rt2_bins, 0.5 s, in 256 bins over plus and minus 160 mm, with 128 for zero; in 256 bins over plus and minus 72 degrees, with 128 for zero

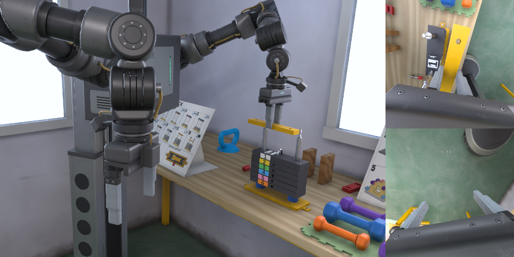R 353 -550 1015, 0 0 -100, 0 100 0, 110. L 503 93 1040, 0 1 -100, -50 -86 0, 29. Base. Camera 657 -1067 1308, -34 91 -25, 93 36 3

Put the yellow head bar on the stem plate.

0 128 128 128 128 128 128 0 143 160 148 128 128 131 255 128 128 128
